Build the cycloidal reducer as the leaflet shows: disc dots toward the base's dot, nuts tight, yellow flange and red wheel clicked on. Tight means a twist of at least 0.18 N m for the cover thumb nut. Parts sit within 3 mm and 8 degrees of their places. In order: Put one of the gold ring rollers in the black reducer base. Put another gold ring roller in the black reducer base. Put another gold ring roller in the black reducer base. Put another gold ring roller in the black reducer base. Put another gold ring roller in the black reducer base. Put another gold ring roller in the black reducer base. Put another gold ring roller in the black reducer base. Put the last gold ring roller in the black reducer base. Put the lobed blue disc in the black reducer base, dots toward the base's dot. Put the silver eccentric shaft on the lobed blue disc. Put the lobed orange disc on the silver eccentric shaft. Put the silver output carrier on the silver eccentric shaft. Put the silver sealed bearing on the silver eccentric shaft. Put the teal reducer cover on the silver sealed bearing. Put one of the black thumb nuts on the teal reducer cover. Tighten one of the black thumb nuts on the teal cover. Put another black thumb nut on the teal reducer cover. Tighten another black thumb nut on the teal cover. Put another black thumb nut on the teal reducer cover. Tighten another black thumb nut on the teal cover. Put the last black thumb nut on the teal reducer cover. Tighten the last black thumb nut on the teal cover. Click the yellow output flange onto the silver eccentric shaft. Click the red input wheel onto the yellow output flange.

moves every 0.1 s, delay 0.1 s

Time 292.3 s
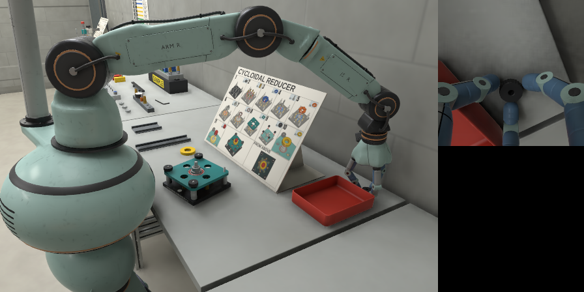C524 R602621446509599505586494449028t500478646i519511647m480511647e520518438

Rt500501500i498499499m501500500
Rt500505498i493496496m507496497
Rt500510495i486491492m514492493
Rt500516492i480488488m520488488
R500495500500499500500t500515493i481489489m519489489
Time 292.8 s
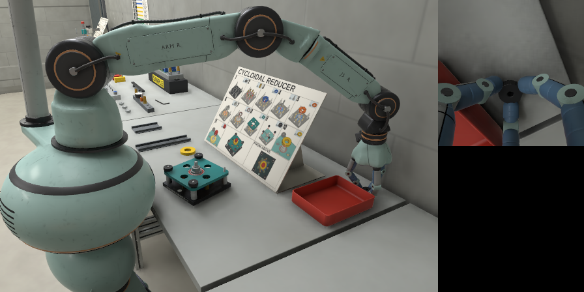C524 R602621446509599505586494449020t500481646i515508645m484509646e520518438

R499486499i482490490
R496475494499492500500
R489467486498480500500
R482469477497468500500
R477480470496458500500
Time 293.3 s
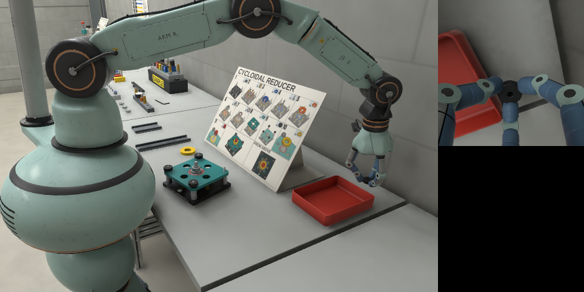C524 R599610442509599505595493469020t500482645i514508645m484509646e518508437

R474489466495452500500
R473494466495452501500
R473495466495451501500
R473495466496450501500
R473495465496451501500
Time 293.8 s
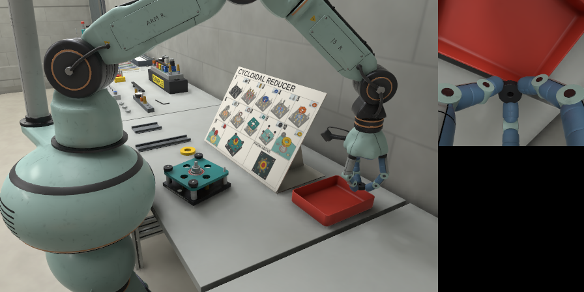C524 R586605425507600503588492547020t500482645i514508645m484509646e512492428

R473495465496451501500
R474495466496450501500
R474496467497451502500
R473496466497451502500
R474495466497451501500i483489490
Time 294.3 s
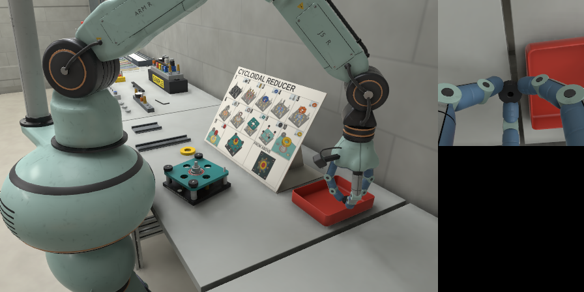C524 R570602404503600502505498600020t500482645i514508645m484509646e506483419

R475496468498453502500
R476497470498457502500
R481500476498465501500
R487502483499474501500
R493503491499485501500
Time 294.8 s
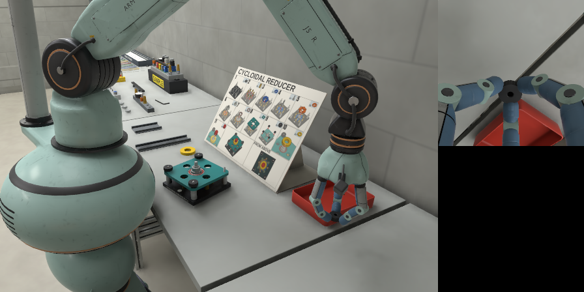C524 R559601388501600501434500575020t500482646i515508645m484509646e500478410

R497502496
hold
R500500500
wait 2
B500503500
B501507500
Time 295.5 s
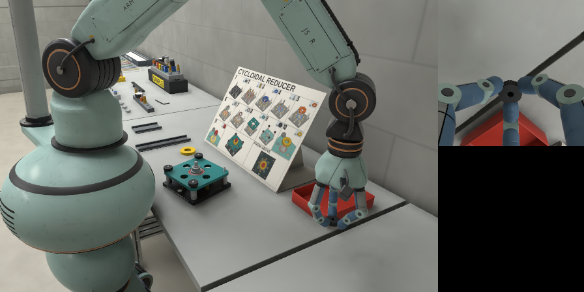C524 R557602386501600500428500569020t500482646i515508645m484509646e500478409

B501511500
Ri484490491 B501515500
B501518500
B502521500
B502524500
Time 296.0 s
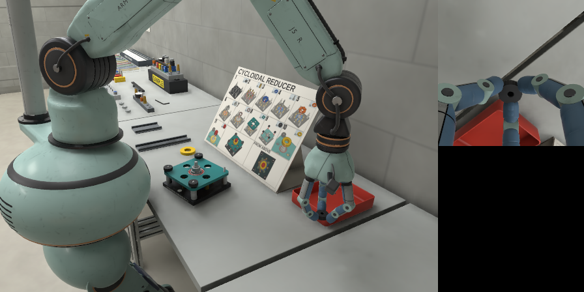C524 R553602392500600500428500569020t500482645i515508646m484509645e496478414

B502527500
B502530500
B502532500
B503534501
B503536501
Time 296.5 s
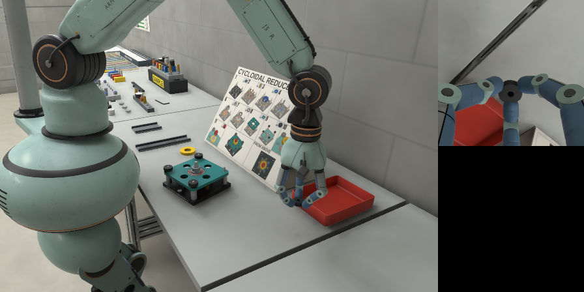C524 R544601403501600500428500569020t500482645i515508646m484509645e486478426

B503537500
B503538500
B503538500
B503538500
B503538500
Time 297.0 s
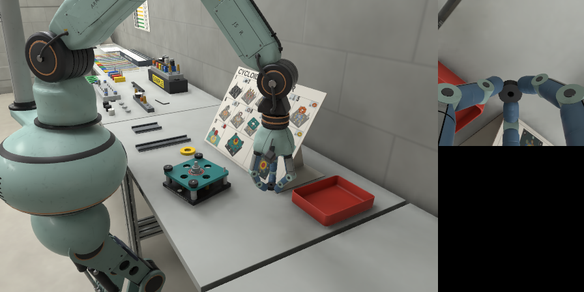C524 R530602421501600500428500569020t500482645i515508646m484509645e474478442

B503538500
B502537500
B502535501
B503533501
B503532500
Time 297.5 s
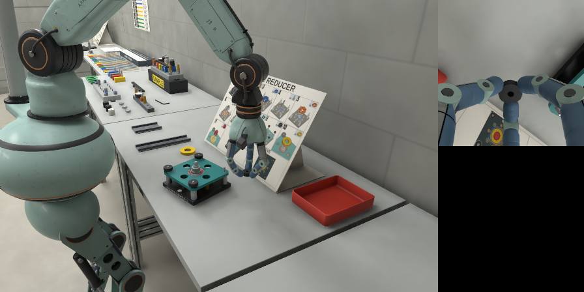C524 R517601437501600500427501569020t500482645i515508646m484509645e461478458

B502530500
B502527500
B502524500
B502521500
B501518500
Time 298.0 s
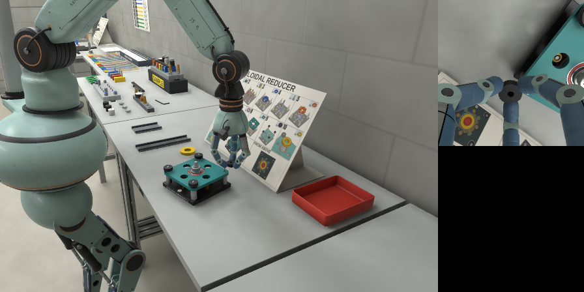C524 R507601449501600500428501569020t500482645i515508646m484509645e451478471

B501515500
Rt500515492m517488489 B501512500
B501508500
B500504500
Rt500510495i490494495m512492493
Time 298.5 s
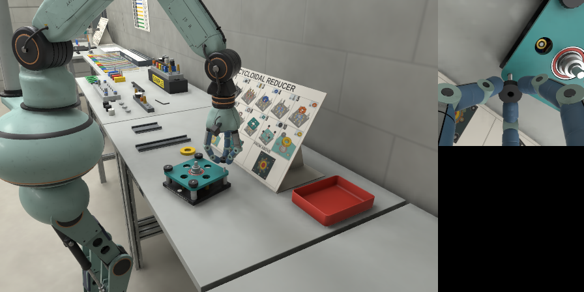C524 R503601455501600500428501569020t500482645i515508646m484509645e446478477

hold
hold
hold
R501505500500500503500
R501510499499500506500
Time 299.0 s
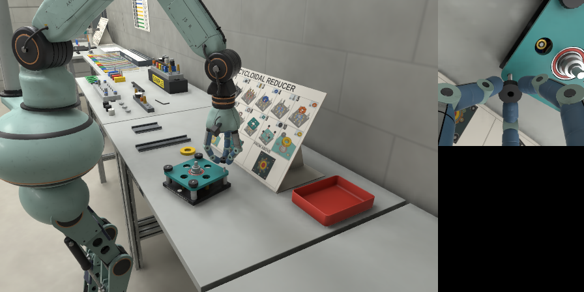C524 R503602454500600500428500569020t500482645i515508646m484509645e446478477

R501511500499500505500
R501509500
R500508500
R500507500500501500500
R500505500500506500500
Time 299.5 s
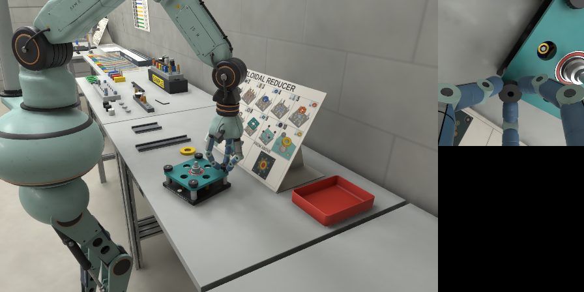C524 R504607454494600499428497569020t500482645i515508646m484509645e450483477

R501502500499512500500
R501500500499521500500
R501501500498530499500i489493495m512492494
R500501500498541499500t500511495i487493494m512491493
R500500500497549499500t500512495i486492493m513490493
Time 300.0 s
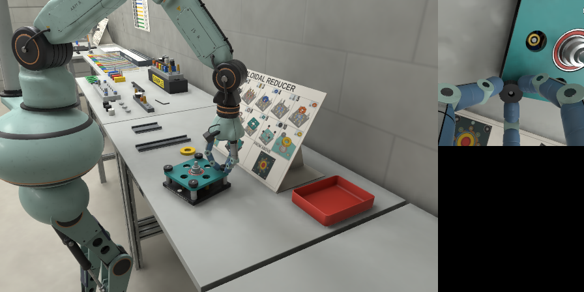C524 R504608454495600499460499592020t500482645i516508646m485510645e450484476

R500501500497554499500t500513494i484492492m515489492
R500501500497554499500t500515493i482490490m517488490
R500500500497554500500i482491490m516488490
R500501500497555500500
R500501500497555499500
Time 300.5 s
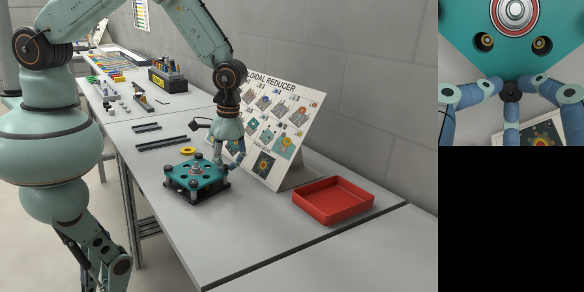C524 R504608454494600499556504582020t500482646i516508646m485509645e450484476

R500500500497554499500
R500501499497554499500
R500501499497554499500
R500500500497554499500
R500501500497554500500
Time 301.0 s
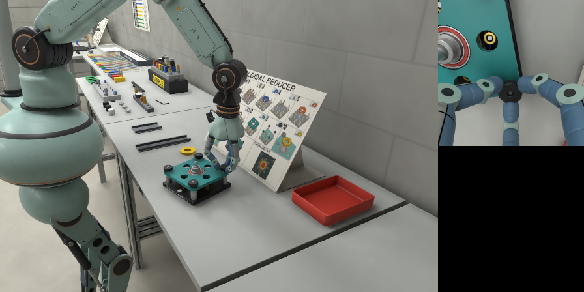C524 R504608454495600499600505493020t500482646i515508645m484509645e450484476

R500501500497554500500
R499500500497555499500t500516492i484492492
R499501500497554499500
R499501500497554500500
R500501500497555500500
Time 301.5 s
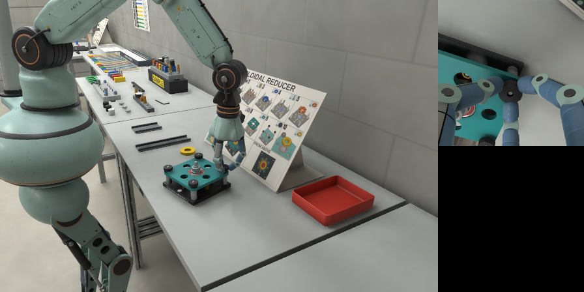C524 R504608454495600499545502411020t500482646i515508645m484509646e450484476

R500501500497554499500
R499501500497555499500
R499501500497555500500
R500501500497554500500
R500501500497554500500
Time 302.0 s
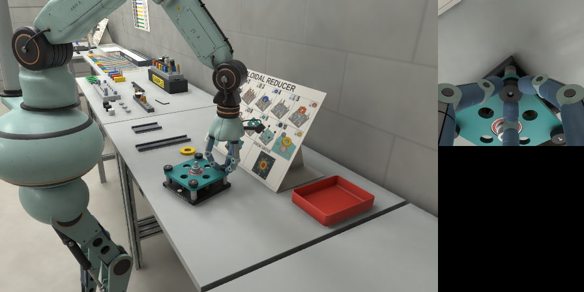C524 R504608454494600499447496415020t500482645i515508646m484509646e450484476

R499501500497555499500
R500501501497554499500
R500501501497555500500
R500501500497552500500
R500501500498532500500i483490491m517488489
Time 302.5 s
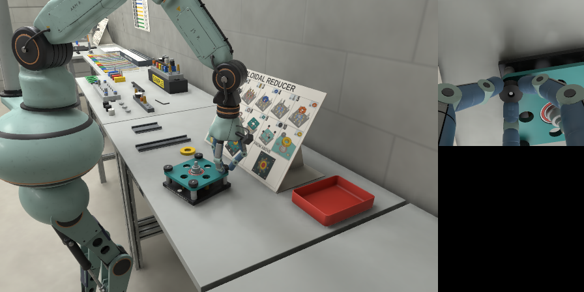C524 R504608454494600499400494502020t500483645i515509646m484509646e450484476

R500501501499510500500
hold
hold
R500500500501498499500t500511495i487493494m513491493
R500500500501495498500t500504498i495497498m505497498
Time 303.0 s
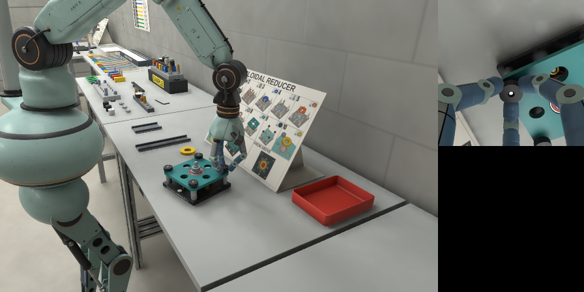C524 R504608454495600499402495520020t500483645i515508646m485509645e450484476

R500500501501488497500t500499500i501500500m499501500
R500500501501479498500t500497500i503501500m497502500
R500500501501463498500t500496500i504502500m496502500
R501500500501448499500
R501499500501442499500
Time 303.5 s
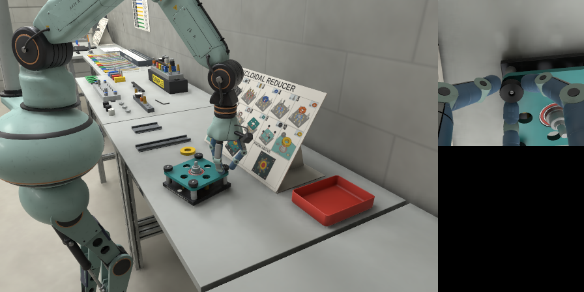C524 R504608455499600500403499475028t500479645i519511647m481511646e449483476

R500500500501441500500t500499500i502501500
R500500500500441500500t500498501i502501500m499501500
R500500500500442500500t500498501i502501500m499501500
R500499500501442500500t500498501i501501500m498501501
R500500499501441501500
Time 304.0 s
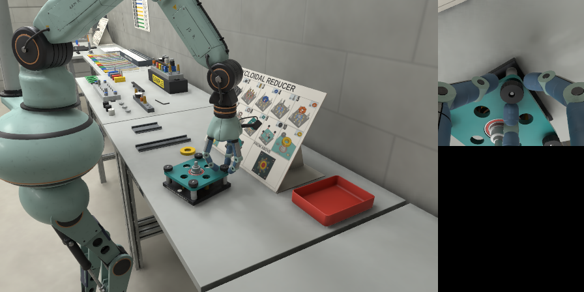C524 R504608455500600500479500402033t500476646i522512647m479512646e449482476

R500500499500441500500t500499500
R500500500500441500500
R500500500500441500500
R500500500500441501500
R500500500501441501500
